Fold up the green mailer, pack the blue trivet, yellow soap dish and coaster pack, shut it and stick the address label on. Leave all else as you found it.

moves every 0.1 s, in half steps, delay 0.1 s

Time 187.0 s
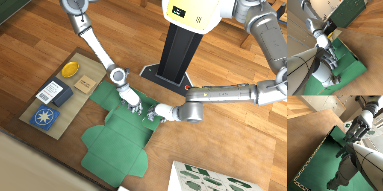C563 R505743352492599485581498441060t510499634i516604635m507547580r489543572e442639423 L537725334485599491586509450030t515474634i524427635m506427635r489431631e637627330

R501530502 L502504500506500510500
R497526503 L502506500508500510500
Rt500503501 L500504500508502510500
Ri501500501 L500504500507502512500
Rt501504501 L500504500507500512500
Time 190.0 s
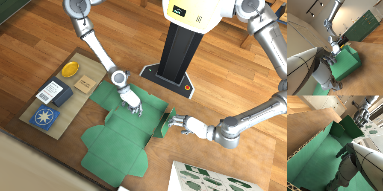C563 R506743352491598484581498442063t510496633i515603636m507548574r489544566e443640423 L563717320452587511576547456068t512491634i525407635m507407635r489407631e671654345

L513448491
L507440496
L505436497
L505440497
L500462498
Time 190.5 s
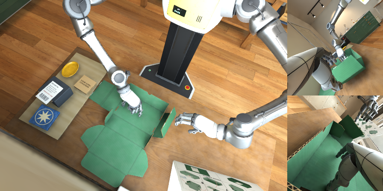C563 R506743352491598484581498442063t510496633i515603636m507548574r489544566e443640423 L566702318453588511577547456068t512491634i525406635m507407635r489406631e675646345

L498486500
hold
L498500500
hold
Lt500502500i499497501m499505499r500501500
Lt499508500i497491501m499523489r499517495
Lt498514500i494486500m499539470r499542477
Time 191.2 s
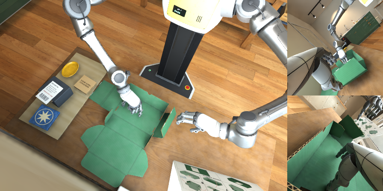C563 R506743352491598484581498442063t510496633i515603636m507548574r489544566e443640423 L566700318453587511576547456069t512492634i524404636m506410634r489407631e675645345

Lt497516499i493486498m500538457r500545456
Lt498511499i494491498m501522459r501532451
Lm501508475r502511467
Lm501501490
Lt500501500m500500496r500500494
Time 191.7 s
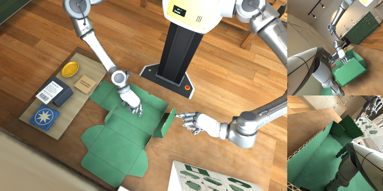C563 R506743352491598484581498442063t510496633i515603636m507548574r489544566e443640423 L566700318453587511576547456073t509509633i516388634m506453583r489458577e675645345

L496500499t500498500i500502500m500500498r500499495
L486502497499500494500t500496501i500503501
L477504494497500489500t500487503i500510503m500500498r500500497e477486484
L473506493495500486500t500499501i500503501m501500500r500500499e472482481
L473504493495500486500t500500499i500503500r500500501e470480480
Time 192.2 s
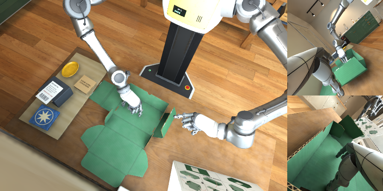C563 R506743352491598484581498442063t510496633i515603636m507548574r489544566e443640423 L563701317457590510579542455063t510503635i516394636m506453579r489457571e671643343

L473504493495500486500i500500499m500500501r500500501e471484483
L473504493493500486500t500500499i500502499
L473506493493500486500t501497500i500503500
L473504492495500488500t500494501i500505501
L473504493495500488500t501479501i501519501m500500497r500499498
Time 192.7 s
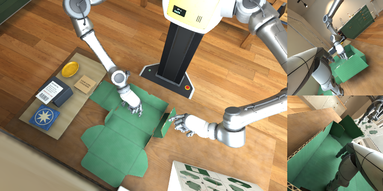C563 R506743352491598484581498442063t510496633i515603636m507548574r489544566e443640423 L557703315469595506583530453062t510503634i516397636m507453580r489457572e663639338

L473504493495500486500t500499500i500502500m500501500r500499500
L473504493495500486500t500500499i500499499m500500501
L473506492493500486500t500503499i500496499r500500501
L473506492493500486500t500499499i500501499
L473506493495500486500t501497500i500504499
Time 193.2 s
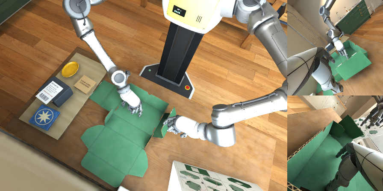C563 R506743352491598484581498442063t510496633i515603636m507548574r489544566e443640423 L551705313480598501586518452051t511496634i517404636m507453580r489456571e654636334

L473506493495500486500t501496498i500504496
L473506493495500488500t501495497i500505495
L473506493495500488500t501495496i500504495e459488490
L473504493493500486500t501495495i499504496e453484489
L473506493493500486500t501496495i499503496e455488491
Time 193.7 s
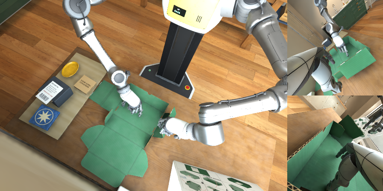C563 R506743352491598484581498442063t510496633i515603636m507548574r489544566e443640423 L545706311490600498587507451041t512490631i517411630m507453581r489456571e646634332

L473506493495500486500t500494498i500504499m500500499e455492491
L473504492495500486500t501484498i502516497m500500497r500500497
L473508493495500486500t500499498i500502497m500501500r500501500
L471504491495500488500t500500496i500500496m500500501
L473506493495500488500t500505496i500497498
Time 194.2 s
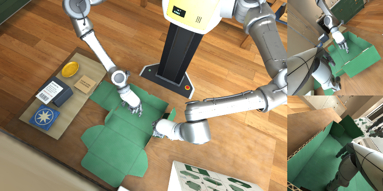C563 R506743352491598484581498442063t510496633i515603636m507548574r489544566e443640422 L538708308504600493587493451025t515479626i517422625m507453579r489457570e632631330

L475506494493500486500t500500497i500503499
L475508494493500486500t501496499i501505500
L473506493495502486500i501504500
L473506492495500486500t501494500i501504500
L473506492495500488500t501493500i500504500
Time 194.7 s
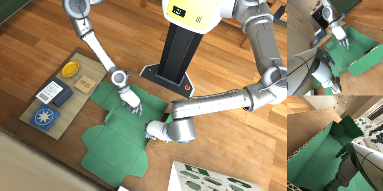C563 R506743352491598484581498442063t510496633i515603636m507548574r489544566e443640422 L532710306516598488585480451024t515478622i518424624m507453580r489457571e619630330

L473508493495500488500t500495499i501509498m500500498r500499499
L477514494495500488500t501486496i503518493m500500496r500500497
L481520495495500488500t500499500i500501500m500500501r500499500
L486536497t500498501i499496502m500500502r500500501
L494554499i498492504e474526506
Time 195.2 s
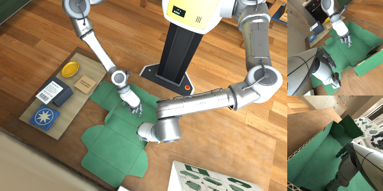C563 R506743352491598484581498441063t510496633i515604635m507548574r489544566e443640422 L526713304526595484583470453008t517468621i519435621m507453579r489456570e608633331

L500564498e480534506
L500568500t500499500i500501500
L500568500t500499500i500501500
L498562500
L500540500
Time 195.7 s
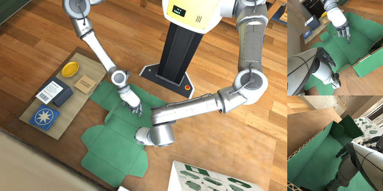C563 R506743352491598484581498442063t510496633i515603636m507548574r489544566e443640422 L526730304526595484583469453010t517469622i518430624m507453580r489457571e604643333

hold
L500500500498500500500
Lt500498500i500502500
Lt501495500i501505500
Lt501495500
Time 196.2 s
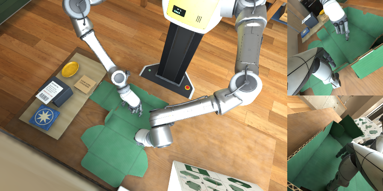C563 R506743352491598484581498442063t510496633i515603635m507548574r489544566e443640422 L526733304527595484582469453010t517468622i518431624m507453580r489457571e603644333

Lt501495500i501505500
Lt501495500i500505500
Lt501495500i500505500
Lt501495500i500505500
Lt501495500i501505500
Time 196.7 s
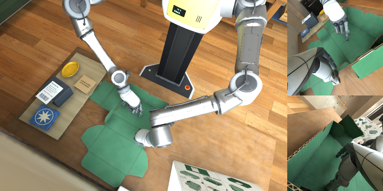C563 R506743352491598484581498442063t510496633i515603635m507548574r489544566e443640422 L526733304526595484582469453000t518460622i519438624m507453580r489457571e604644333

Lt500498500i500505500
Lt501490495i502510494m500500499r500500499
Lt502479489i504520486m500500496r500500497
Lt504470482i507527478
Lt503471484i506527480m500500497r500500497
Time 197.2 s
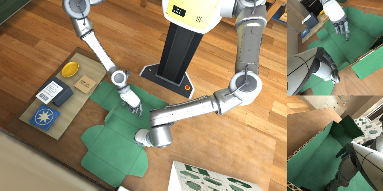C563 R506743352491598484581498442063t510497633i515604635m507548574r489544566e443640422 L525733305526595484582469452000t519456622i520441624m507453577r489456569e603644333

Lt503472484i506528479m500500497r500500497
Lt503473485m500500497r500500497
Lt503473485m500500497r500500497
Rt500508501i501493501m500500499 Lt503473485m500500497r500499497
Rt500509501m500500498r500501498 L508496502498500500500t503473485m500500497r500499497
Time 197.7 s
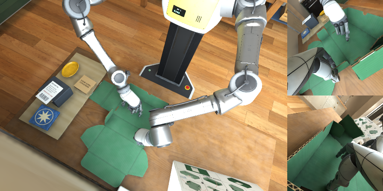C563 R506743352491598484581498442063t510497633i515604635m507548574r489544566e443640422 L525733305526595484582470452000t519456622i520441624m507453573r489456564e603644333

Rt500509501i501492501 L513490507496500499500t503473485m500500497r500499497
Rt500508501i501493501m500500498r500501498 L518486519494502501500t503473485m500500497
Rt500507501i501494501m500500499 L524482528491502502500t503473485m500499497r500499498e538468489
Rt500506501i501496501m500500501r500500501 L530484538491502502500t503473485
Rt500505501m500500502r500499502 L533490543491502502500t503474485r500498499
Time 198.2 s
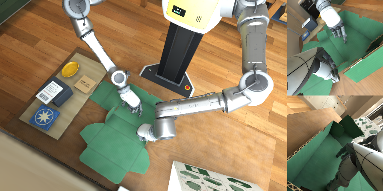C563 R506743352491598484581498442063t510497633i516604635m507548572r489545564e443640422 L529729310522595477582470452000t519455622i519440624m507452568r489455561e613638331

Ri501497501m500500503r500499503 L532498545493502502500t503473484
Rt500504501m500499503 L532504547493502502500t503473484
Rm500499503r500499502 L532512545494502501500t503473484
Rt501506501i501495501 L531518542494502501500t503473484
Rt501510501i501492501m500500499r500500499 L526524537494502501500t503473484
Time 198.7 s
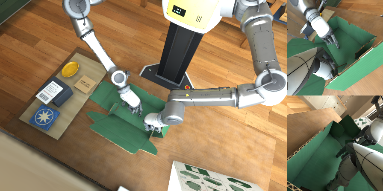C563 R506743352491598484581498442062t510497633i516604635m507547576r489544567e443640422 L535729321517594470583470453000t519455622i519441624m507452568r489453560e624636330

Rt501513501i501489501m500500497r500501497 L523526532496502501500t503473484e520512501
Rt501513501 L521528526496502499500t503473484
R495520503t501511501i501491501m500500497r500501497 L517528523496502499500t503473484
R495480503t501509501i501493501m500500497 L511526513t503473484
R495432503t501507501i501495501m500501498 L507522506t503473484
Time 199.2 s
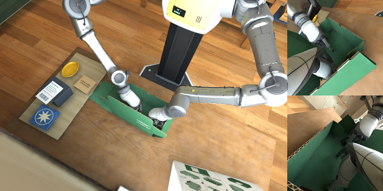C563 R505742352491598485581499441053t511503634i516598636m507547572r489545563e443638422 L539734327513593465583470452000t519456622i519441623m507452568r489453560e629640330

R500394500t499497500i500504500m500500507r500499506 Lt503472484i506527481
R501384502500502498500i500504499m500500507 Lt503472484
R501396504501504494500t499495499i500505499m500500507r500499506 Lt503472484
R499416506502506490500t500497500m500500503r500499504 Lt503472484
R494450509503512480500t500497500i500503500 Lt503472484
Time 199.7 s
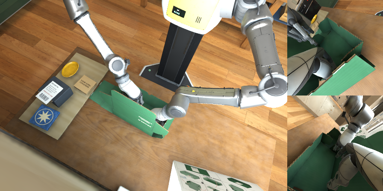C563 R505717352494599485579495439060t510499634i516603635m507547579r489544570e441615426 L539735327513593465583470452000t519456622i519441623m507452568r489453560e629640330

R491478510503518472500t500499500i500501500r500500501 Lt503472484
R491494512504522468500t500498500i500501500 Lt503472484
R493496513502522466500i500501500 Lt503472484
R493498513502522466500 Lt503472484
R493498513502522466500i500501500 Lt503472484
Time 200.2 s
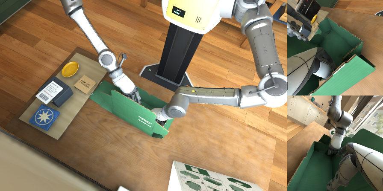C563 R504713355520597487562477425064t510496634i516606635m507547580r489543571e432628441 L539735327514593465583470452000t519456622i519441623m507452568r489453560e629640330

R493498513502522467500t500499500i500501500 Lt503472484
R492498515502524467500i500501500 Lt503472484
R492500515502524466500t500499500i500501500 Lt503472484
R492500515502522466500t500499500i500501500 Lt503472484
R493500513502522466500t500499500i500501500 Lt503472484
